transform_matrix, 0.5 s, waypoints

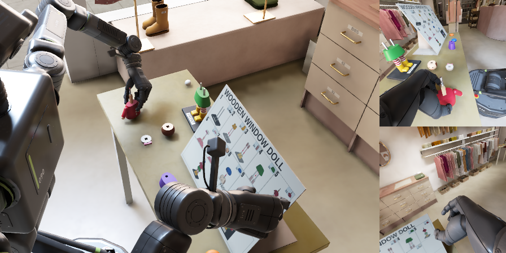R 570 -129 376, 28 70 -65, 93 -37 0, 24, tips 15 20 124, 15 74 125, 6 43 74, -10 40 66, -21 39 60. L 198 510 49, -30 -38 -87, -78 62 0, 29, tips 15 -16 124, 15 -77 126, 6 -43 74, -10 -40 67, -21 -39 60. Base. Camera 424 -565 982, -1 72 -70, 100 2 1
right matrix: 0.241 0.928 0.285 0.570 0.603 -0.373 0.705 -0.129 0.760 0.002 -0.650 0.376; gripper: 0.024; thumb: 0.015 0.020 0.124; index: 0.015 0.074 0.125; middle: 0.006 0.043 0.074; ring: -0.010 0.040 0.066; little: -0.021 0.039 0.060
left matrix: -0.544 -0.784 -0.300 0.198 -0.684 0.621 -0.382 0.510 0.486 -0.003 -0.874 0.049; gripper: 0.029; thumb: 0.015 -0.016 0.124; index: 0.015 -0.077 0.126; middle: 0.006 -0.043 0.074; ring: -0.010 -0.040 0.067; little: -0.021 -0.039 0.060
base: 0.000 0.000 0.000

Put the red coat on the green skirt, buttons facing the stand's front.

right matrix: 0.234 0.929 0.286 0.569 0.603 -0.370 0.707 -0.129 0.762 0.007 -0.647 0.376; thumb: 0.015 0.019 0.124; middle: 0.006 0.044 0.074; ring: -0.010 0.041 0.065; little: -0.022 0.040 0.059
left matrix: -0.538 -0.789 -0.297 0.198 -0.691 0.614 -0.382 0.511 0.484 0.000 -0.875 0.049; gripper: 0.022; thumb: 0.015 -0.021 0.124; index: 0.015 -0.073 0.126; middle: 0.006 -0.043 0.075; ring: -0.010 -0.040 0.066
